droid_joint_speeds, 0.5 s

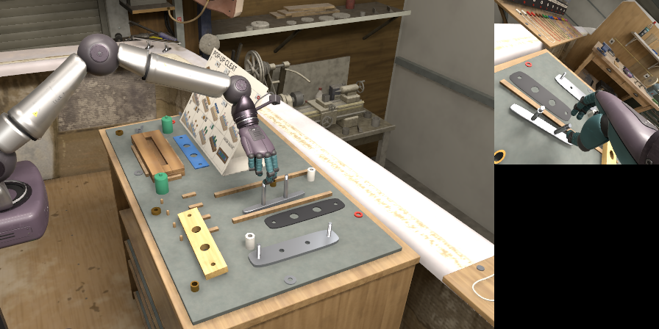R joints -10 56 -27 57 -19 64 89, 695 -151 120, 0 -5 -100, 7 -100 5, 28, tips 15 25 125, 24 68 125, 6 68 125, -10 40 66, -21 39 60. Torso joints 705. Base. Camera 217 -1088 792, 36 78 -52, 91 -41 0

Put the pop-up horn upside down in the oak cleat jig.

[-0.01, 0.07, 0.00, 0.04, 0.00, -0.08, 0.06, 0.70, 0.000, 0.000, 0.000, 0.000, 0.000, 0.000, 0.000, 0.000, 0.000, 0.000, 0.000, 0.000, 0.000, 0.000, 0.000, 0.000, 0.000, 0.000, 0.000]
